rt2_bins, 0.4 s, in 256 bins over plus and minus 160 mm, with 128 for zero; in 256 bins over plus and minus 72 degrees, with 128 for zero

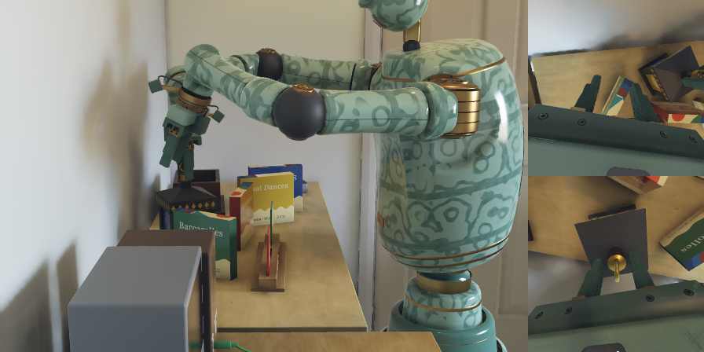R 604 -125 943, -1 1 -100, -36 93 1, 40. L 626 67 1016, 36 -15 -92, -40 -92 -1, 46. Base. Camera 554 1550 1310, -8 -97 -22, -100 8 0

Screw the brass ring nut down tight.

0 128 129 128 129 127 217 163 128 128 128 128 128 128 147 128 128 128
